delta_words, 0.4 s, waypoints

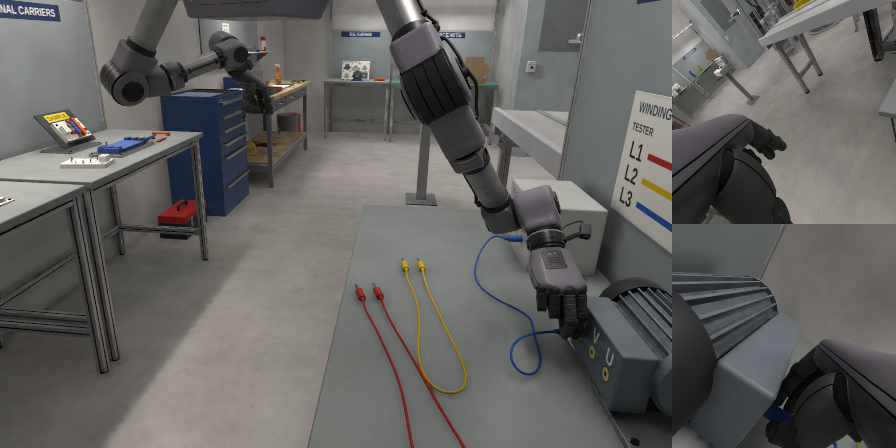R 402 453 712, 9 98 -19, -9 -18 -98, 14, tips 15 31 124, 22 60 125, 5 60 124, -12 43 56, -28 40 51. L -248 207 1547, 0 100 0, -55 0 -84, 96, tips 15 12 123, 26 -105 124, 5 -106 125, -16 -106 122, -40 -102 103. Base. Camera 1371, 0 35 94, 100 -1 0

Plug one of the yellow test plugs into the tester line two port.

R left 18 up 34 away 16 ccw 1 open 11t500495500i500506500m500507501r500498506l501498507 L right 0
